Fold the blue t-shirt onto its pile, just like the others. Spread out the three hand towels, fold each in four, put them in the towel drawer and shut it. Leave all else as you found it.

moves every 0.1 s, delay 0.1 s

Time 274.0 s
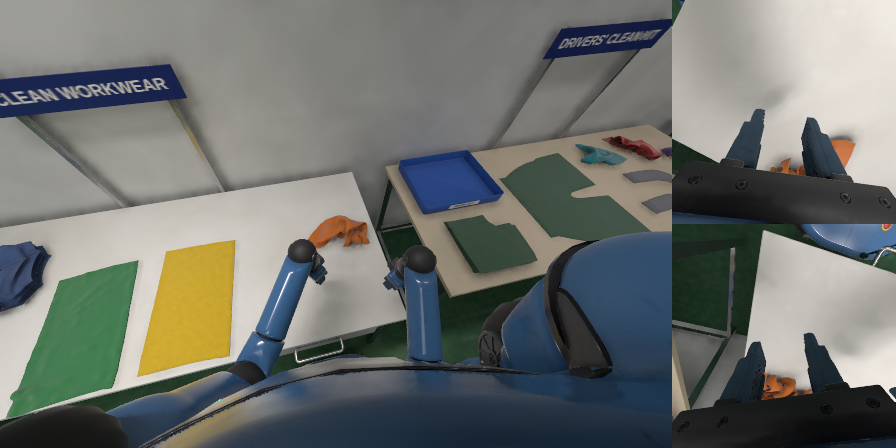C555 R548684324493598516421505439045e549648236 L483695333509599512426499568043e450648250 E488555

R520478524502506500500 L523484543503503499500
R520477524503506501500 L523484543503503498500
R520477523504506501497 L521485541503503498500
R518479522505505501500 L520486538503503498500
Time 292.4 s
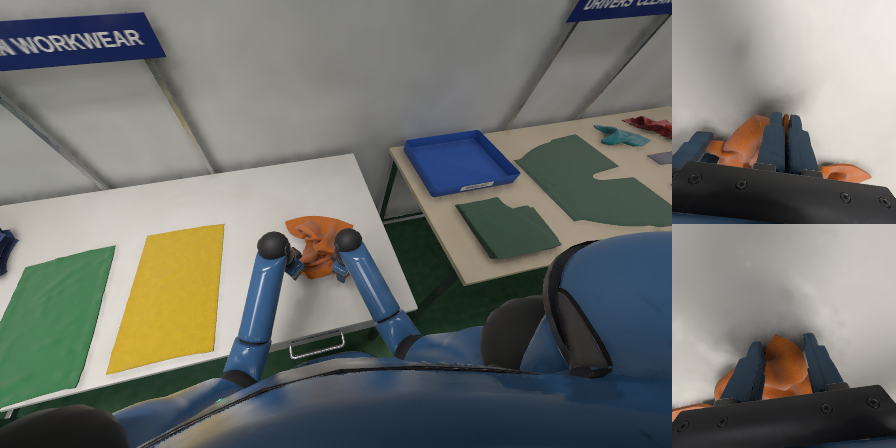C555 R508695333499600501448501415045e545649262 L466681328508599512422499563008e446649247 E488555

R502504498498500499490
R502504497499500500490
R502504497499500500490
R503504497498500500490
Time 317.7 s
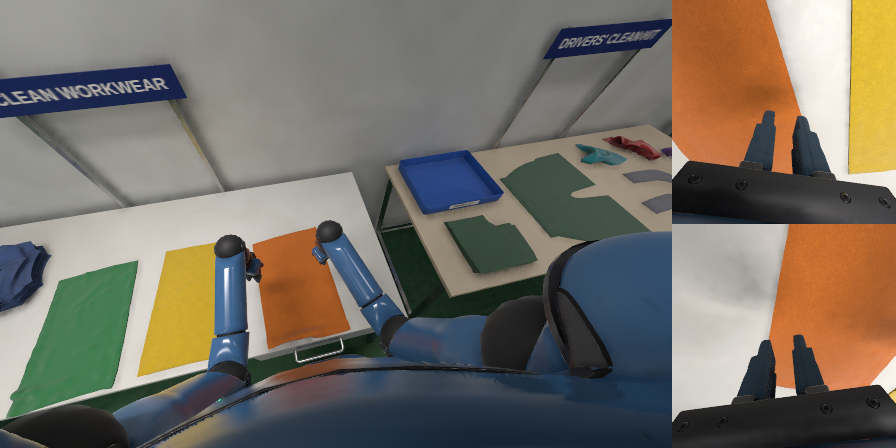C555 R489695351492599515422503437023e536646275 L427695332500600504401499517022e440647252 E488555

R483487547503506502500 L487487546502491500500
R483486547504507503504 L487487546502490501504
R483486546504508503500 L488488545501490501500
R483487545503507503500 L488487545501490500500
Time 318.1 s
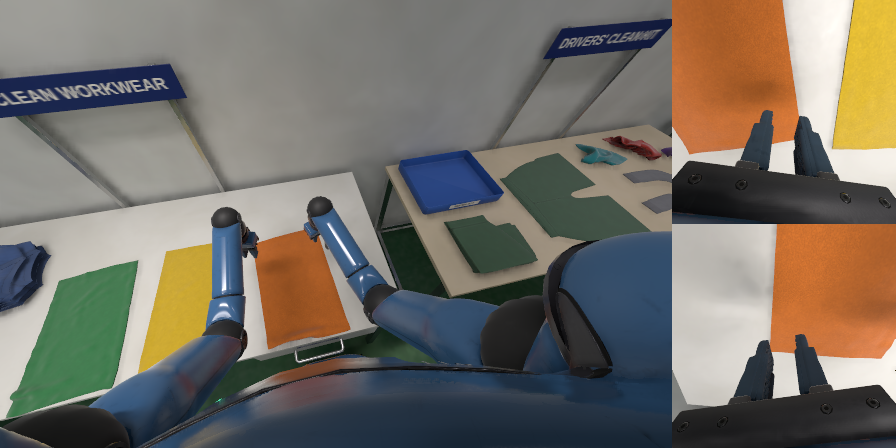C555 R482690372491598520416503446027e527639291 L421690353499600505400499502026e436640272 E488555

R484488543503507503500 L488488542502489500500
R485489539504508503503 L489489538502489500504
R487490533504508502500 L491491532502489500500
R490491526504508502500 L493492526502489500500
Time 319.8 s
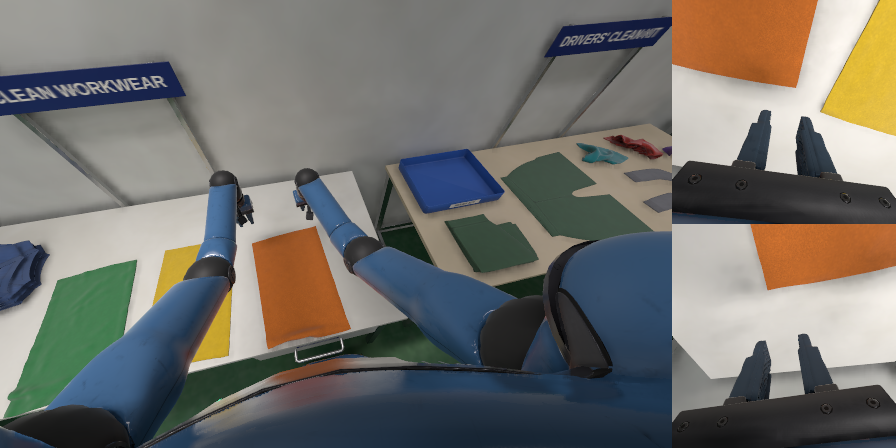C555 R471682401489594532405500469033e516621312 L413683382497600508405500468030e430619299 E488555

R500527500e500521500 L500527500e500522500
R500525500e500520500 L500526500e500521500
R500522499e500520500 L500521500e500521500
R500519499e500520500 L500518500e500521499
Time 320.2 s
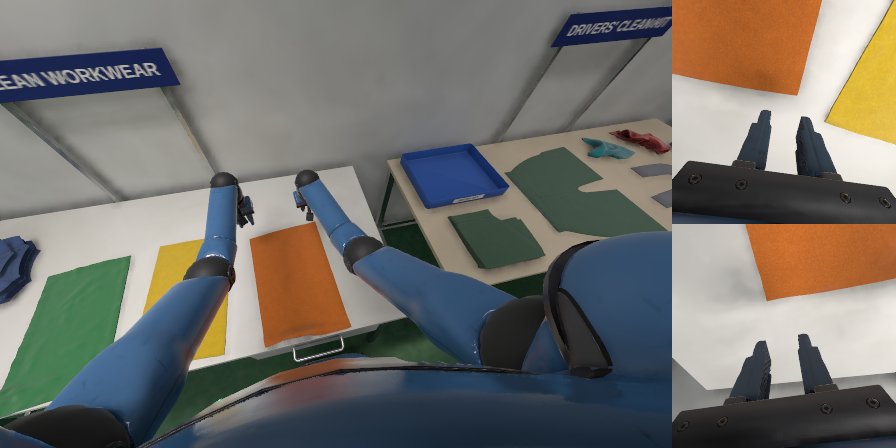C555 R471684401489594532405500469033e516620312 L413685381497600508405500468030e431619299 E488555

R500519499e500520500 L500519499e500521499
R500519500e500520500 L500520499e500521499
R500520500e500521500 L500520500e500521499
R500520500e500521500 L500520500e500521500
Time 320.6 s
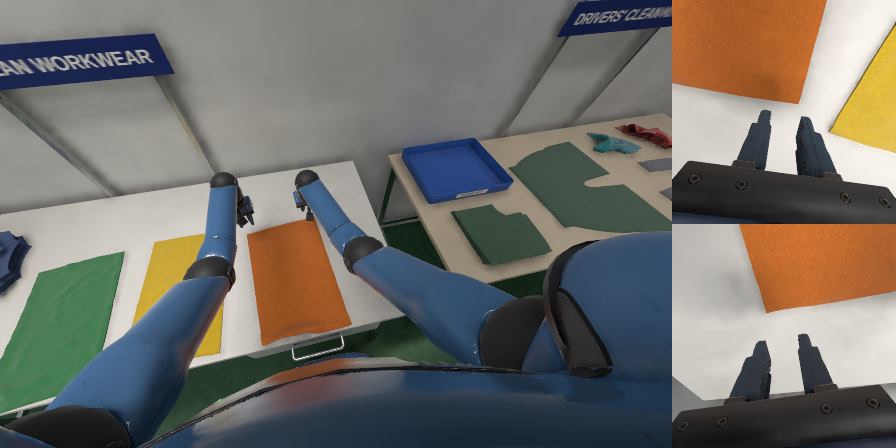C555 R471683401489594532405500469033e516620312 L413684381497600508405500468030e430619299 E488555

R500520500e500521500 L500520500e500521499
R500520500e500521500 L500520500e500521499
R500521499e500521500 L500520500e500522499
R500519499e500522499 L500518500e500522499
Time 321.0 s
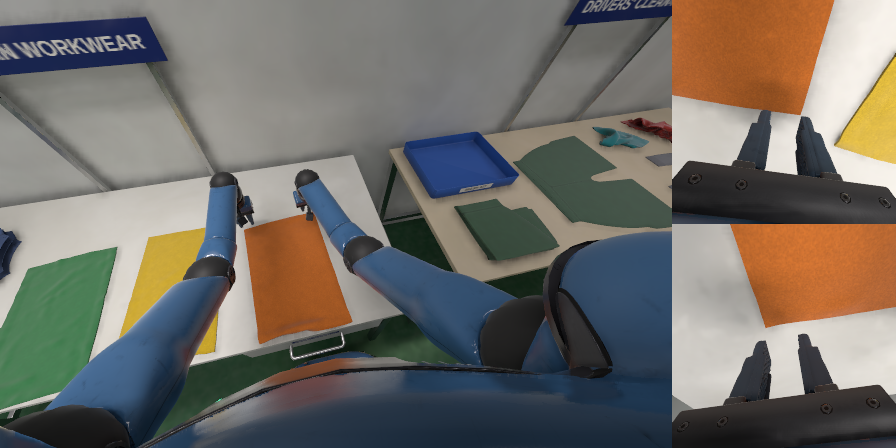C555 R471683401489594532405500469033e516621312 L413684381497600508405500468030e430620299 E488555

R500513500e500520499 L500513500e500521499
R500507500e500512500 L500507499e500513499
hold
L501500500
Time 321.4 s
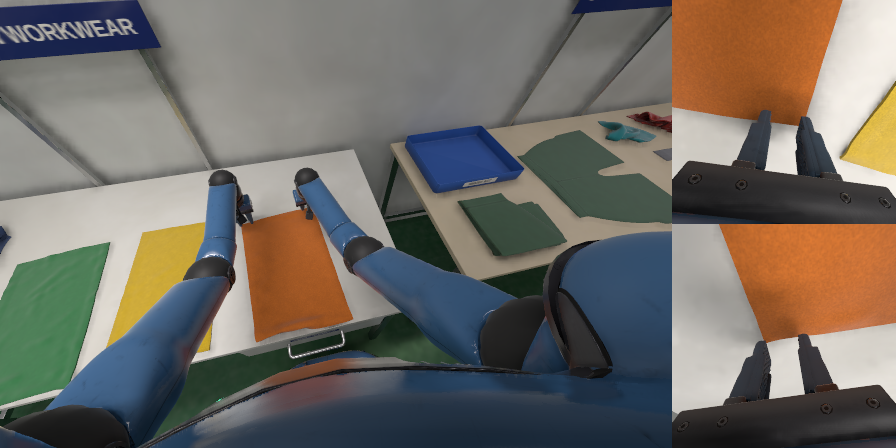C555 R471682401489594532405500469033e516620312 L413682381497600508405500468030e430619298 E488555

hold
hold
hold
R500502501 L499502500
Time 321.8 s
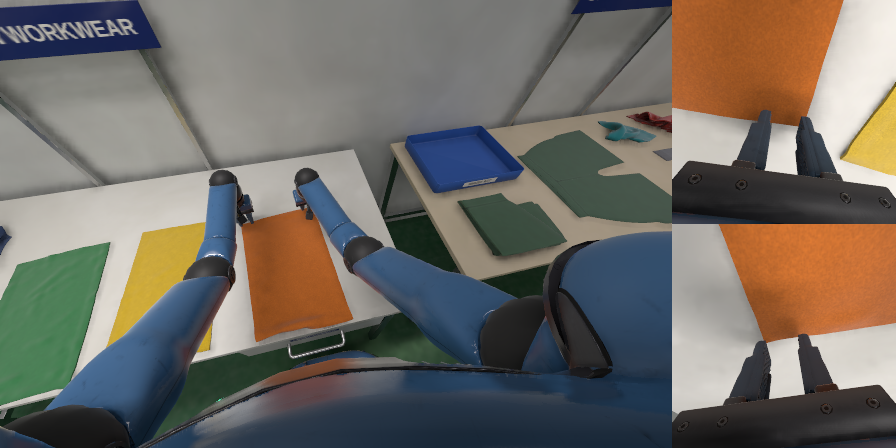C555 R471682401489594532405500469033e516620312 L413682382497600508405500468030e430619299 E488555

R500504501 L499505500501500500500
R500507502 L499508501
R499510503 L499510500
R498510504 L499510501
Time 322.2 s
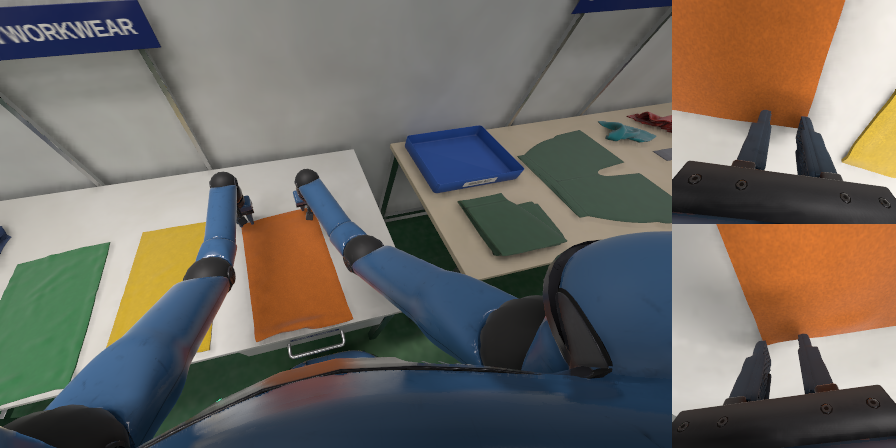C555 R471684401489594532405500469033e516620313 L413685382497600508405500468030e430619299 E488555

R499510504 L499510501
R500508503500499500500 L499508501
R500505502500499500496 L499506501500501500497
R499503500 L500503501
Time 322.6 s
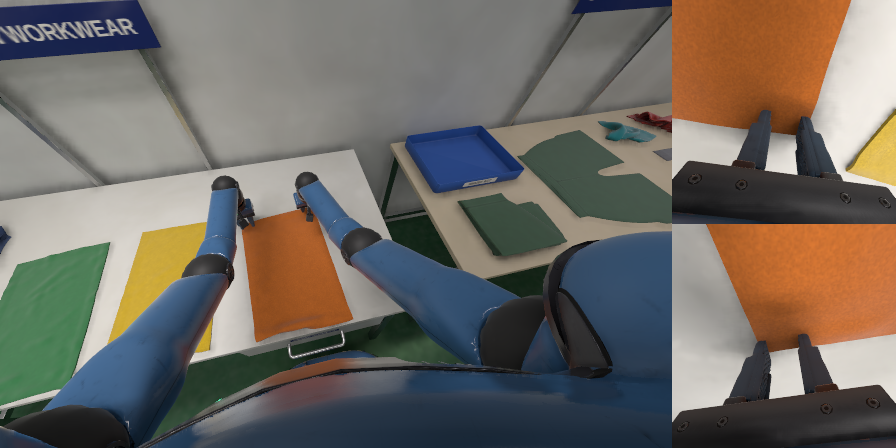C555 R471688403489594532405500468033e515616316 L413689382497600508405500468030e430618300 E488555

R498503499500500500492 L501503500500500500494
L502503501
R498503499500500500496 L502503501500500500496
L502503500
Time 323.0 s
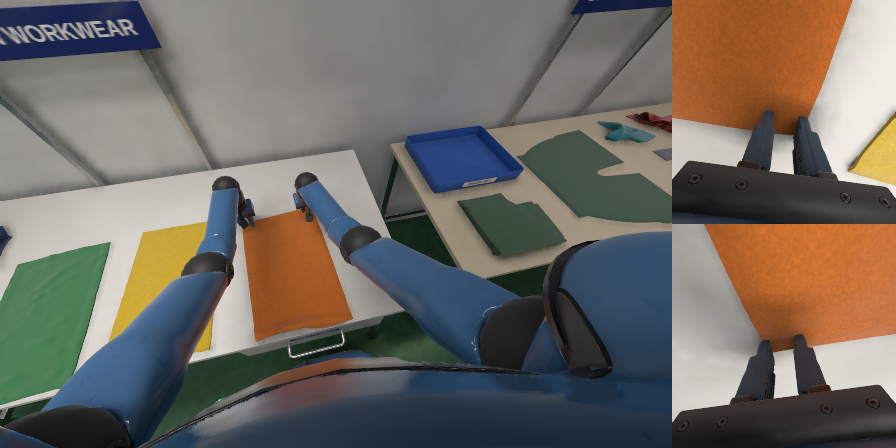C555 R470688404489594533405500468025e514615317 L413689383497600509405500469024e430617301 E488555

R498503499500500500496 L502503500500500500496
R498503499 L503503500
R498503499499500499496 L502503500500500500496
R498503499 L502503501
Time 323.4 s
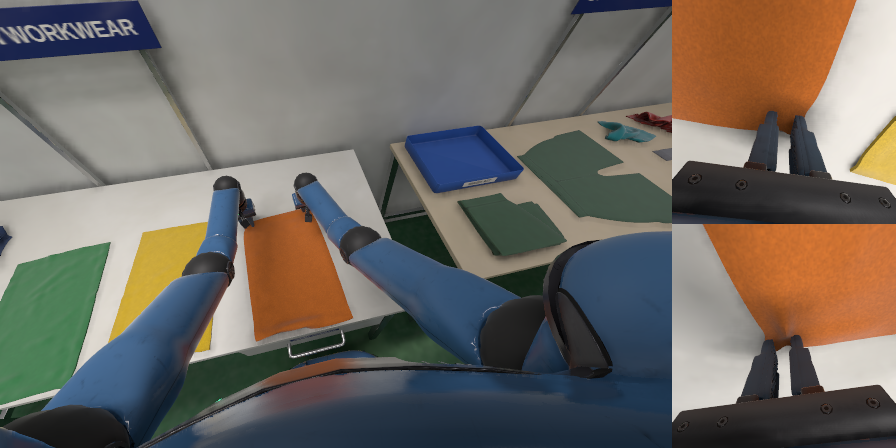C555 R469688403489594533405500468018e514615316 L414689383497600509405500469017e430617301 E488555

R498503499500500500493 L502503501499500500493
R498503499500500500493 L503503500500500500493
R498503499 L502503500500500500500
R498503498 L502503500500500500495
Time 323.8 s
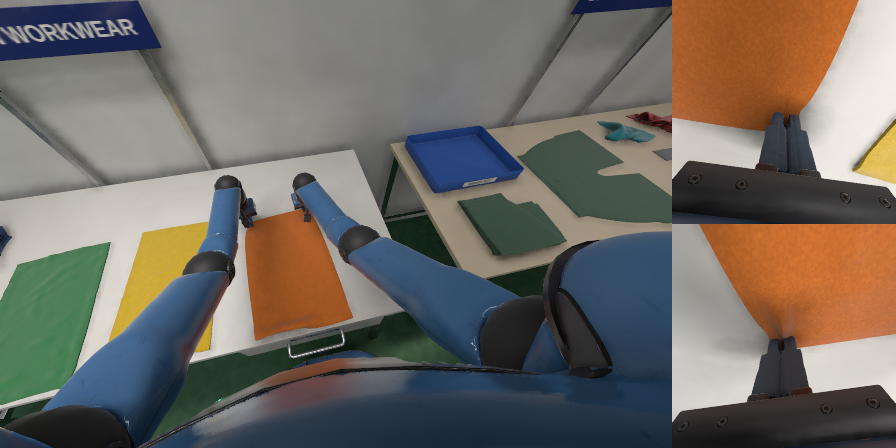C555 R468688403489594533405500468005e513615316 L414689384497600509405500469005e430617301 E488555

R498503499 L503503500
R499503499
hold
hold
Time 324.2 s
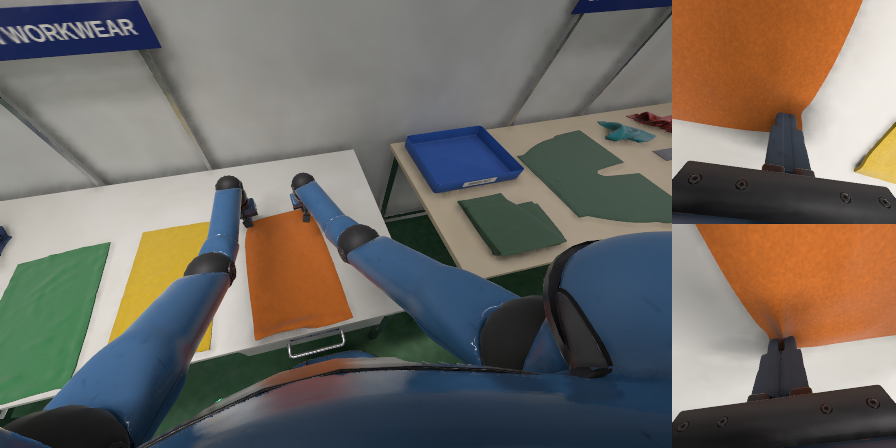C555 R468688403489594533405500468005e513614317 L415689384497600509405500468000e431617301 E488555

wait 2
L501499500499500500514
L501494500499500500525
L500493500
L499495499500500500535
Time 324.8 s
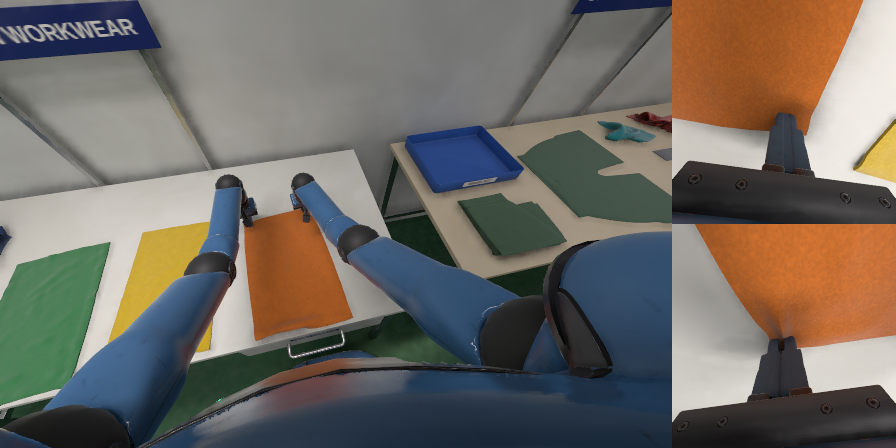C555 R468688403489594533405500468005e513614316 L415688383497600509405500468000e431617301 E488555

L498497498
L497497499500500500521
L498499499
L499500499
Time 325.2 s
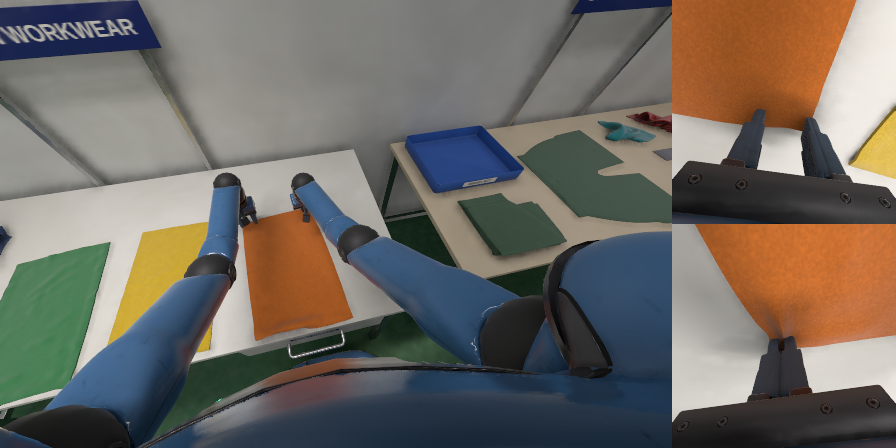C555 R468688403489594533405500468005e513614316 L414686383497600509405500468046e431618300 E488555

L499500499
hold
hold
hold
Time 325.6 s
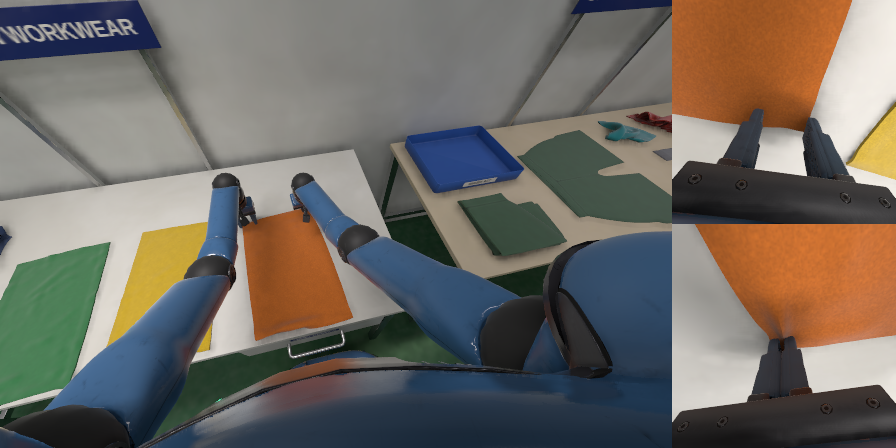C555 R468688403489594533405500468005e513614316 L414686383497600509405500468045e431619299 E488555

L500502501
L500504501
L500506501
L500508501
L499507500
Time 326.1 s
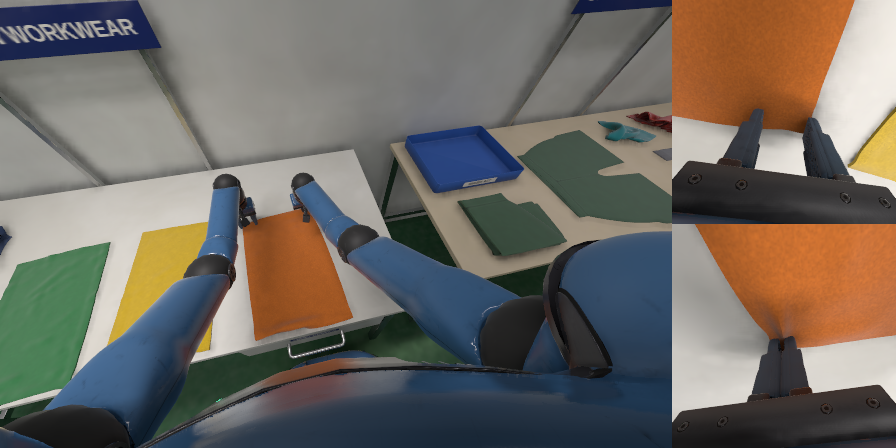C555 R468688403489594533405500468005e513614316 L414687383497600509405500468045e431618300 E488555

L499505500500500500495
L500503501
L501503501500500500490
L502503501
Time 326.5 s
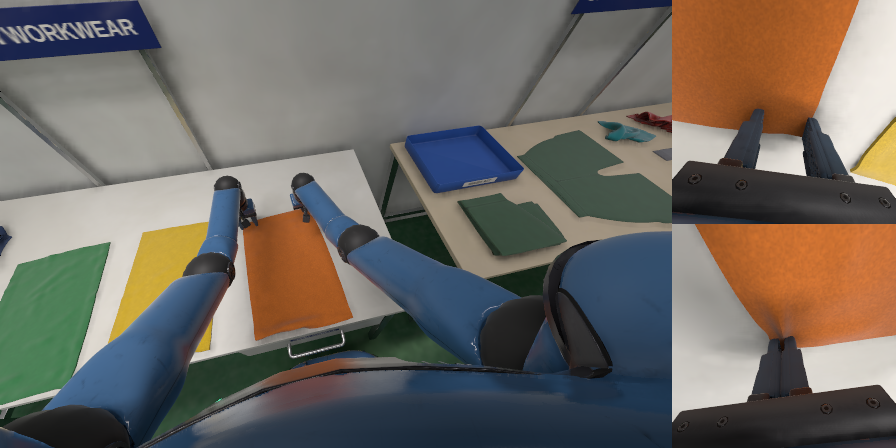C555 R467688403489594533405500468005e513614317 L414689383497600509405500468040e430617301 E488555

L502503500500500500494
L502503500
L502503500500500500495
L503503501
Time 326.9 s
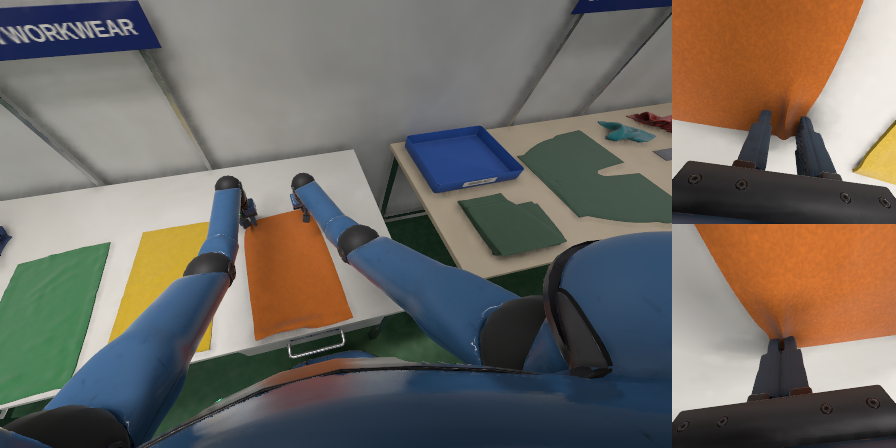C555 R467688403489594533405500468005e513614316 L415689383497600509405500468030e431617301 E488555

L502503500500500500494
L502503500
L502503500499500500494
L503503500
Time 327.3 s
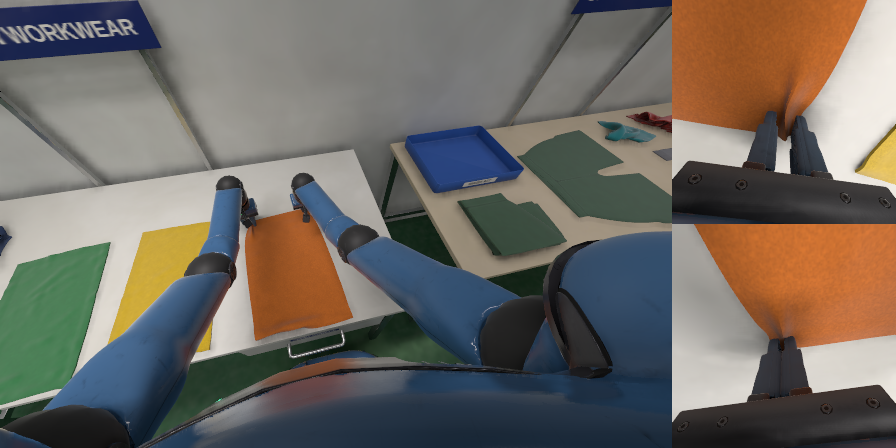C555 R467688403489594533405500468005e513614316 L415689384497600509405500468019e431618301 E488555

L502503500500500500493
L502503501500500500493
L502503501
hold
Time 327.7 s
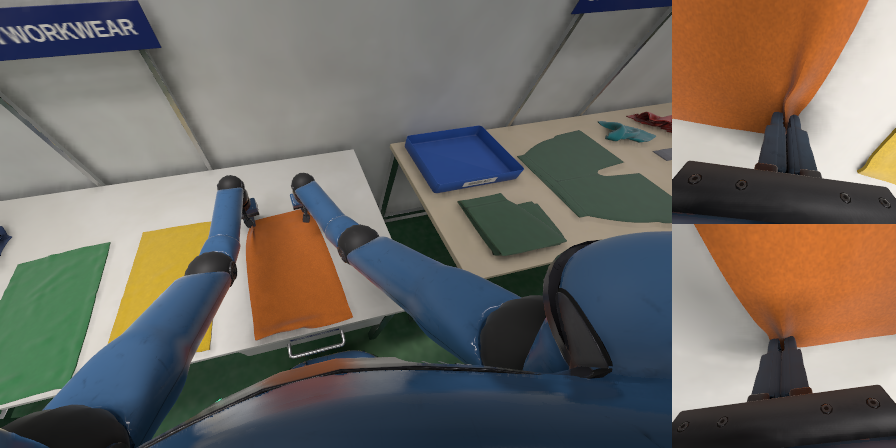C555 R467688403489594533405500468005e513614317 L416689384497600509405500469006e431617301 E488555

L502502500
L502502500500500500490
hold
hold
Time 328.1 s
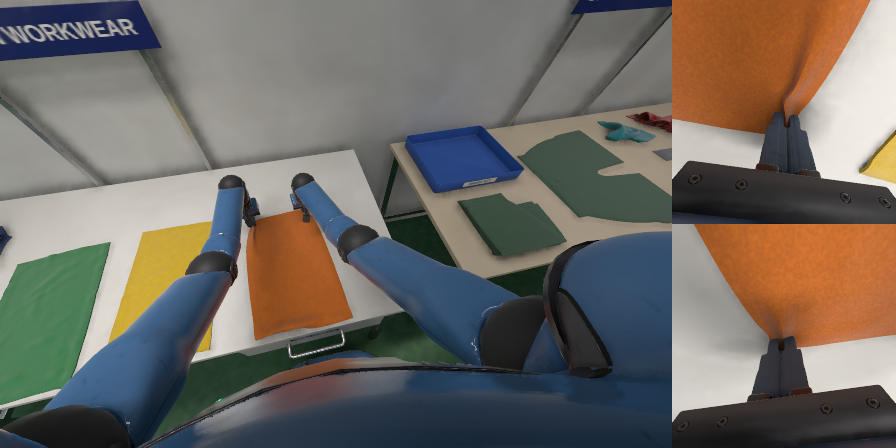C555 R468688403489594533405500468005e513614316 L417689384497600509405500469004e432617301 E488555

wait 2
R500500500 L500499501
R500497502 L500496502
R500496504501501501495 L500496505502500500500
R501497505502501502500 L500497507504501501500
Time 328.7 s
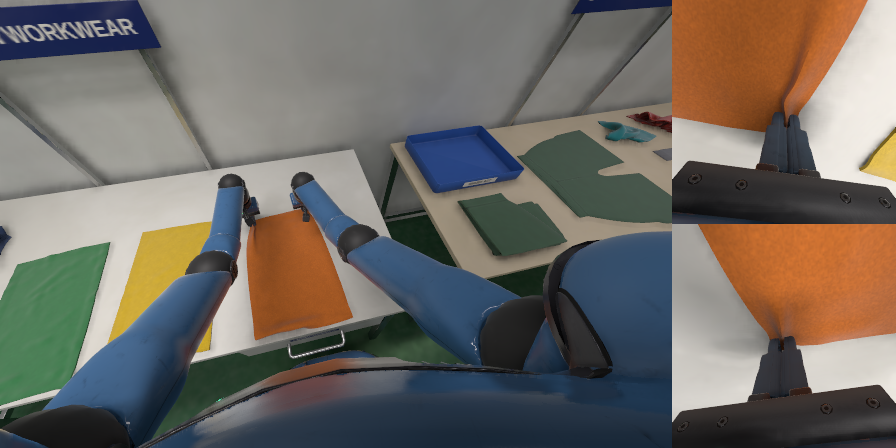C555 R467687403489594533405500468004e513614316 L417688384497600509405500469004e432617301 E488555

R502498505502501502500 L500498508505502502500
R502498507503501501500 L501497510506501502500
R502498508503501501500 L501498511506501502500
R503499509503502502500 L501499513506502502500
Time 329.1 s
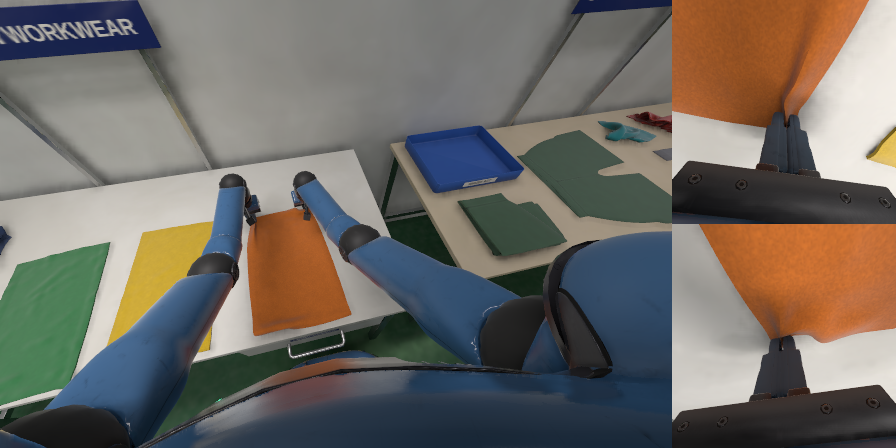C555 R468686406488592536405499470003e514614317 L417687389495598517405500470004e432618300 E488555

R503499510503502502500 L502499513505502501500
R503499509502501501500 L502498513505501501500
R504499509502501502500 L502498513506501502500
R504499508503502502500 L502499512506502502500
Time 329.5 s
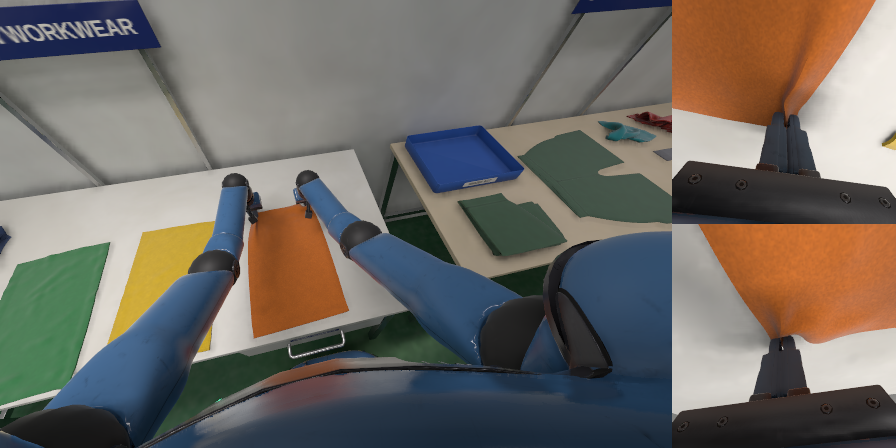C555 R469686409486591540404498471003e514613318 L418686394493597524404500472004e433617301 E488555

R503499507503502502500 L502499511505502502500
R502499506503501501500 L501498510505502501500
R501499505503501501500 L500499507506502501500
R501499503502501502500 L500500504505501502500
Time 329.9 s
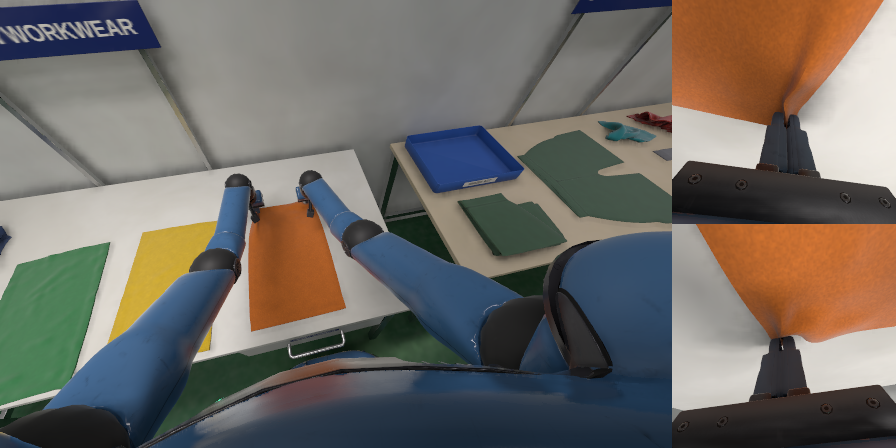C555 R471686413485589544404497473003e515613319 L419686399492594532403500475004e434616302 E488555

R501499501501501501500 L500499502503501501500
hold
hold
hold
R500494497 L501494497501500500500
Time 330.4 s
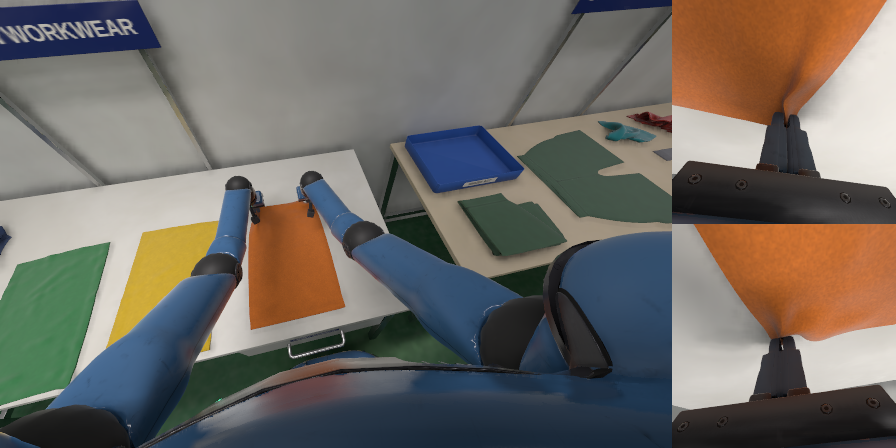C555 R471686414484588546403496474003e516614318 L419686400491593537403500476004e434618300 E488555

R501487493 L502487494
R502483491 L502483491501500501500
R503481490 L502481490501500501500
R504480489 L503481489501500500500
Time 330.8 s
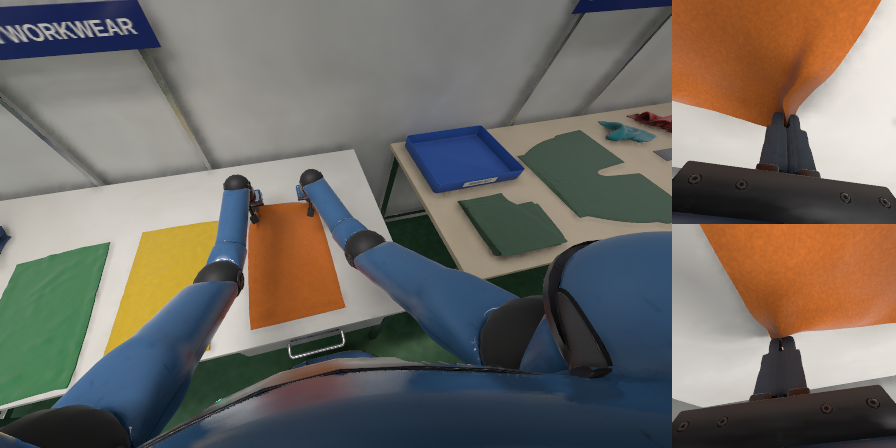C555 R472681411484588546403496474003e517619314 L419681398491592538403500476004e435623296 E488555

R504480488501501500500 L503480488501500500500
R504479486 L503479486501501501500
R505478484 L504478484502501501500
R506477482500500499500 L505477481
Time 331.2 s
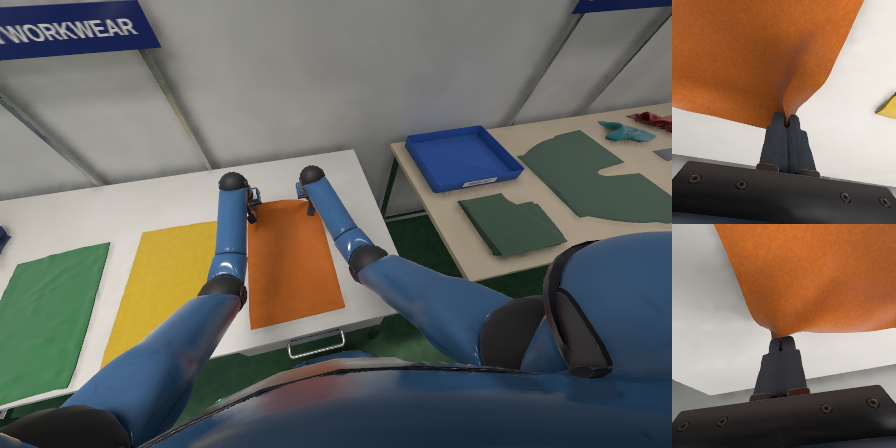C555 R473672406485587547403496475003e520626308 L420672392490591540403500476004e436628290 E488555

R506477479 L505477479501500500500
R507477476 L506477477502500500500
R507477475500501500500 L506478475502501501500
R508478472 L507478472502501501500
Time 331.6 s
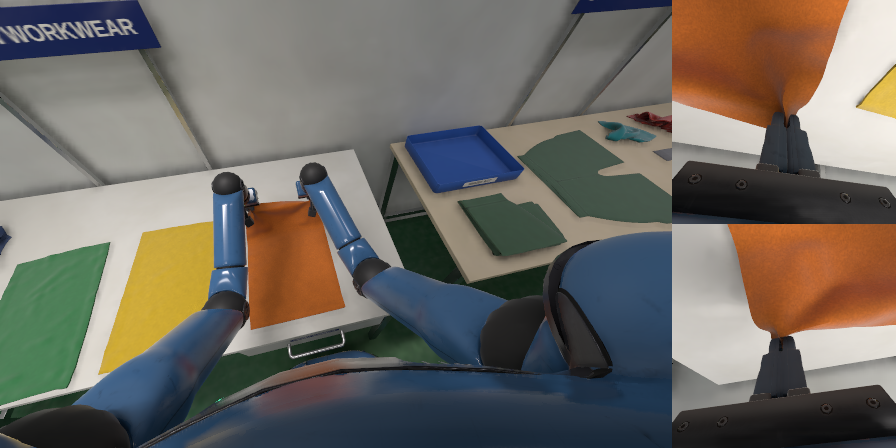C555 R476662397485587547403497475003e522631302 L423662383490590543403501476004e438634283 E488555

R509480470 L508480470
R510482468500501499500 L508482468501500500500
R510484466 L508483467502500500500
R511486464 L509486465502501501500
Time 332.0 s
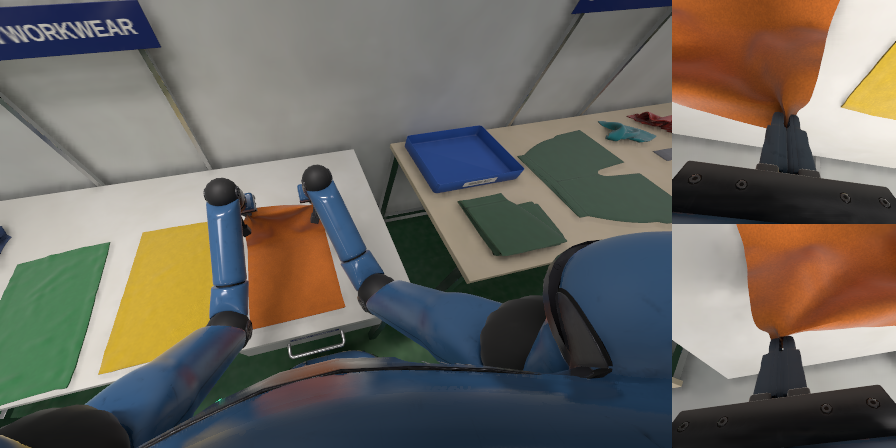C555 R479653385485587547403497475003e525637294 L425654372489589545403500476004e439639274 E488555

R511488463 L509489463502501501500
R511492462501501499500 L509492462
R512495461 L509495462502500500500
R512499461501500502500 L510499462503501500500
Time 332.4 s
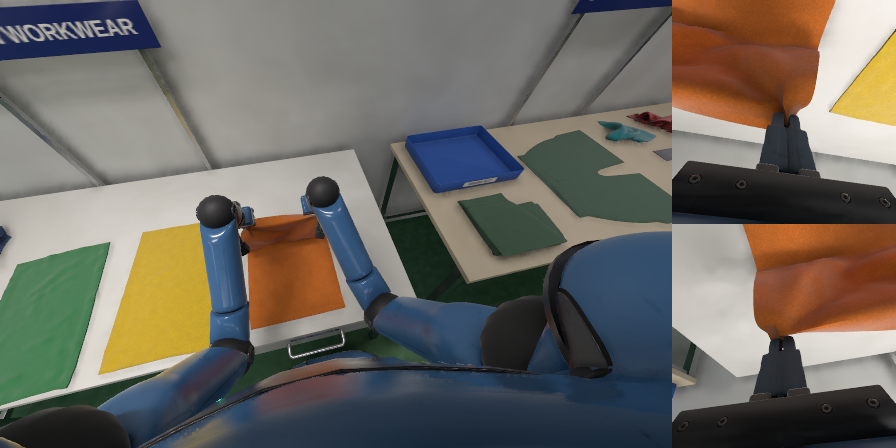C555 R484647367486586548403498476003e529642284 L429647353489587548403500477004e441645262 E488555

R512502461502499504500 L510502461504501500500
R512505461503499504500 L509506461504500499500
R512508462503500504500 L509509463504500499500
R511512464502500504500 L508511464504501499500
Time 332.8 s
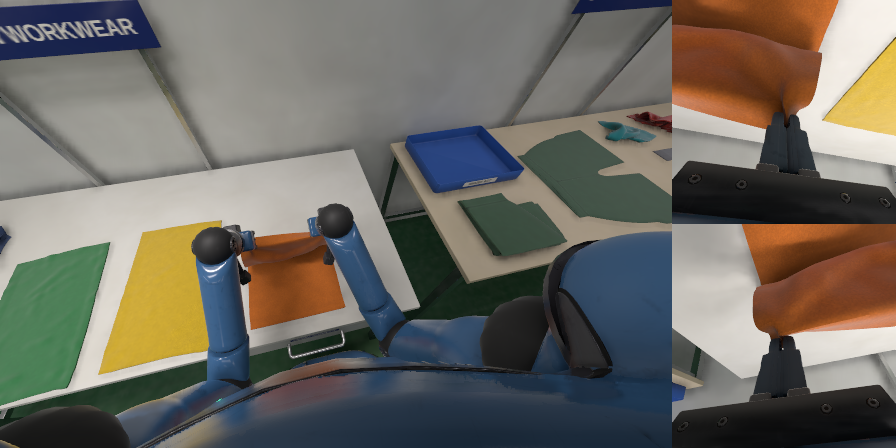C555 R489648349482584551403494475003e538648269 L434648336490584553403503478004e443649243 E488555

R511515466502499504500 L507514465504501499500
R510517468503499504500 L507517468504501499500
R510518469503499504500 L507519470504501500500
R510520471503499504500 L506520472504500500500
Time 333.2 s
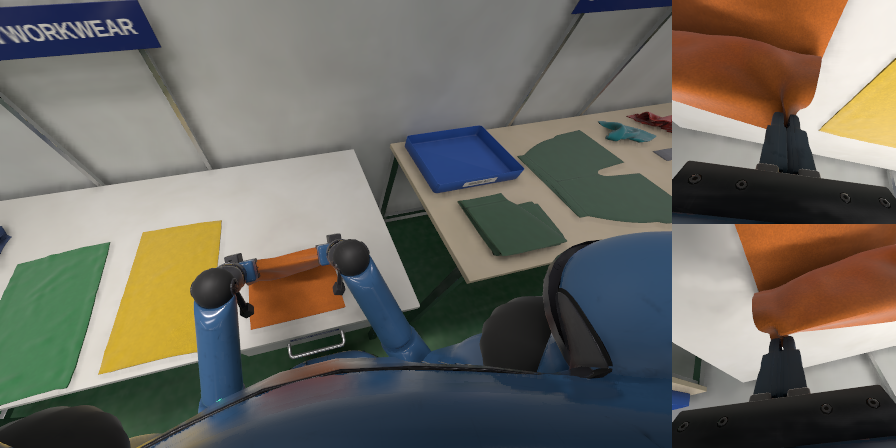C555 R494654334476581554404489474003e552650251 L437654321492581558402506479004e444649219 E488555

R509522474503499503500 L505522474504500499500
R508523477502500503500 L504523476504500499500
R507523479502500503500 L504523479503500500500
R507524481502499503500 L503523481503501500500
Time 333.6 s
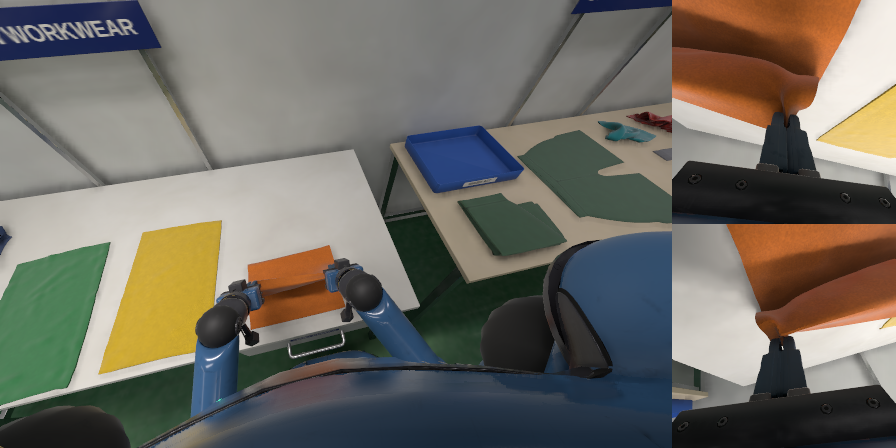C555 R497662322471577557405484472003e567646236 L440663309494577563402509480004e443642196 E488555

R507524483502499503500 L503524483503501500500
R506523485502499503500 L502523485503500500500
R506522487502499502500 L502522487503500500500
R505521489502500502500 L501521489503500500500
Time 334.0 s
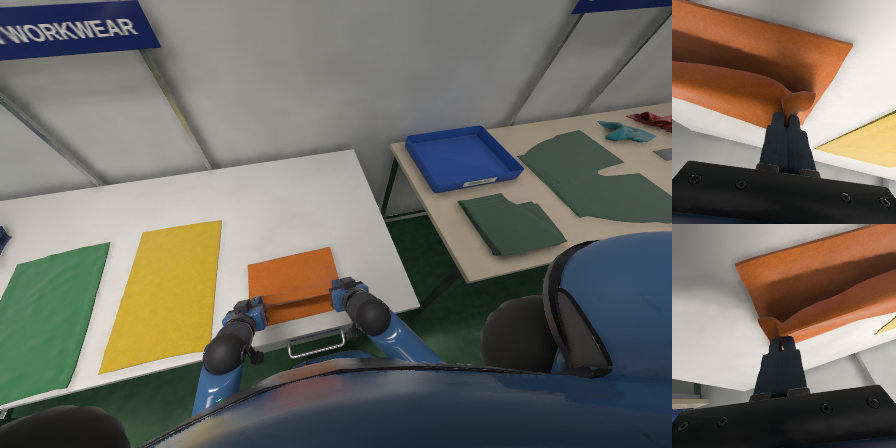C555 R499672314466573559407480470003e579641228 L442672302495574567402510481004e441635183 E488555

R505520490502500502500 L500519490502500500500
R504518492 L500518492502500500500
R504516494501499501500 L500516494502500500500
R503511496 L500510496
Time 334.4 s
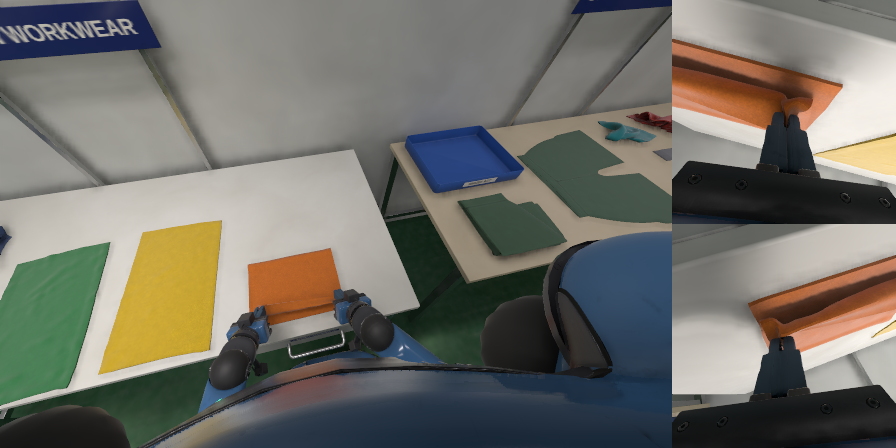C555 R500680310463570561408477469003e586637226 L443680297496572570402512482004e440631177 E488555

L499504498
hold
hold
R502498503500501497500 L498497503
